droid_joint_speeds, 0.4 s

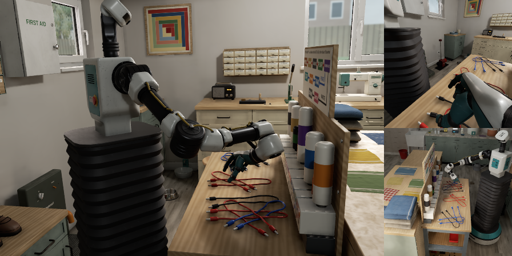R joints 1 58 88 112 -99 -51, 283 -372 137, -50 34 -80, 43 89 11, 47, tips 15 4 124, 15 87 123, 6 44 74, -10 40 66, -21 39 60. Torso joints 425. Base. Camera -472 -1286 593, 53 82 -22, 83 -55 -4

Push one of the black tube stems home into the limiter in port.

[-0.18, -0.13, -0.03, -0.29, 0.36, -0.42, 0.78, 0.004, 0.041, -0.035, 0.004, -0.040, -0.027, 0.000, 0.000, 0.000, 0.000, 0.000, 0.000, 0.000, 0.000, 0.000, 0.000, 0.000, 0.000, 0.000]
